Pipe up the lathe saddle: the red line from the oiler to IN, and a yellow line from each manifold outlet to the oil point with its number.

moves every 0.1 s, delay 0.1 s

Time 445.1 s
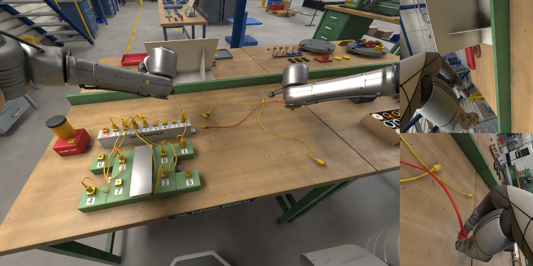C546 R609614401544590492519500598001t517538634i517562636m507549568r489546560e627531312 L440581403416551515482500402016t515472634i517427635m507453580r489457571e410530317 E491546

R481486480503500519500t505537482e515490478
R481486480503500519500t505537482
R481487480503500519500t505537482
R482488481503500518500t505537482
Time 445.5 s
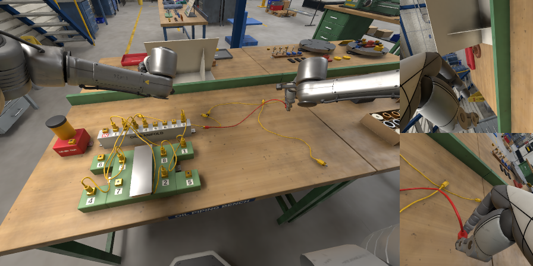C546 R600608393517598497520499598001t517538634i517562636m507549568r489546560e635527302 L439581403416551515482500402016t515472634i517427635m507453580r489457571e410530317 E491546

R482488481503500518500t505537482
R482488481503500518500t505537482
R482487480504500518500t505537482
R481488480504500519500t505537482
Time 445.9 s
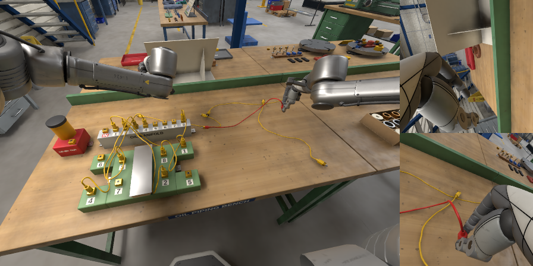C546 R591604386491600502520500598001t517538634i517562636m507549568r489546560e641526291 L439581403416551515482500402016t515472634i517427635m507453580r489457571e409531317 E491546

R481488480503500519500t505537482
R481488480503500519500t505537482
R482489482503500518500t505537482
R485491484503500515500t505537482
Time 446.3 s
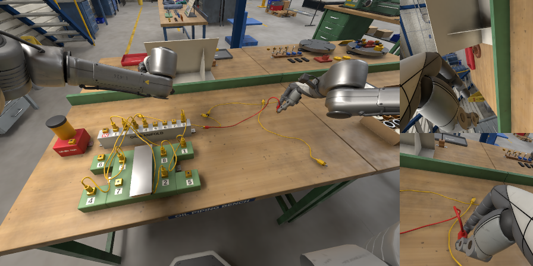C546 R582599378464593507520500598001t517538634i517562636m507549568r489546560e646526280 L439581403416551515482500402016t515472634i517427635m507453580r489457571e409531317 E491546

R488493487502500512500t505537482
R491495491501500508500t504534484i507466482
R495497495501500505500t504531486i506470485
R498498497t502523491i504477490m500500499r500501500
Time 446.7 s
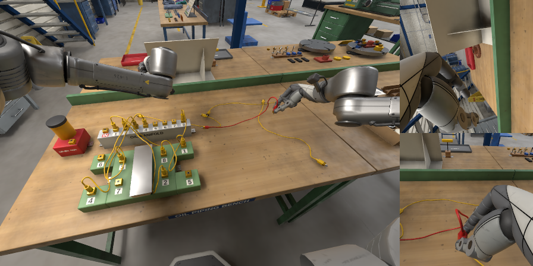C546 R577596373450586510520500598001t516538634i517562636m507549568r489546560e648526274 L439581403416551515482500402016t515472634i517427635m507453580r489457571e409531317 E491546

R499499498t502518494i503482493
Rt502518494
Rt502518494
Rt503519493m500500501
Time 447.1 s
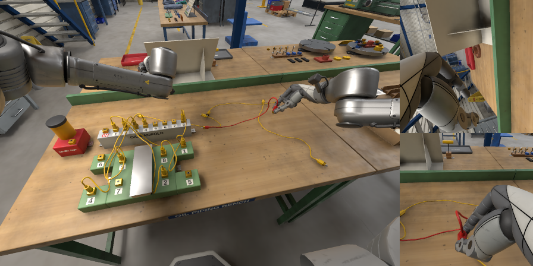C546 R577596373449586510520500598002t516537635i517562636m507549567r489547560e648527274 L439581403416551515482500402016t515472634i517427635m507453580r489457571e409531317 E491546

Rt502519493
hold
R499500500
hold
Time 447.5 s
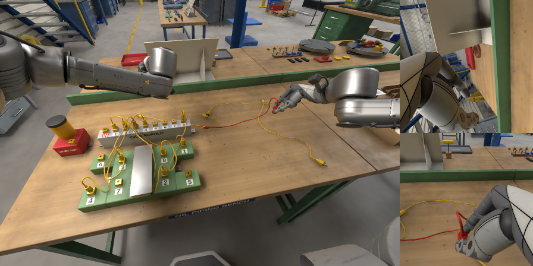C546 R577596373449586510520500598002t516537634i517562636m507549568r489547560e648527274 L439581403416551515482500402016t515472634i517427635m507453580r489457571e409531317 E491546

R499499499
hold
hold
B494494495
B484484485
